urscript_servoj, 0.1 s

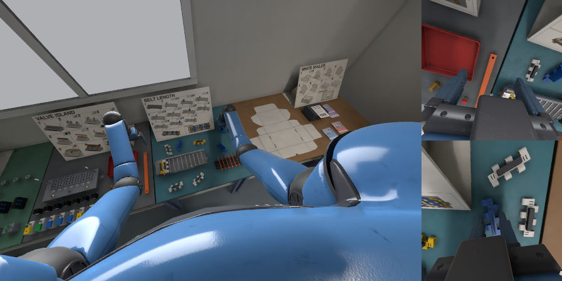R joints 6 32 53 5 -71 -19, 673 -264 38, 25 5 -97, 20 -98 0, 30. L joints 8 31 76 0 -107 -1, 606 286 142, 0 0 -100, 11 -99 0, 94. Torso joints 787. Base. Camera 97 -19 848, 51 -14 -85, -27 -96 0
servoj([0.1110, 0.5662, 0.9273, 0.0853, -1.2452, -0.3333]) # right
rq_move(174) # right
servoj([0.1321, 0.5342, 1.3333, -0.0017, -1.8701, -0.0219]) # left
rq_move(0) # left
set_torso([0.787])
set_base([0.000, 0.000, 0.0000])

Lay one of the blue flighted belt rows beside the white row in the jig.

servoj([0.1108, 0.5655, 0.9186, 0.0856, -1.2354, -0.3343]) # right
set_base([0.000, 0.000, -0.0003])
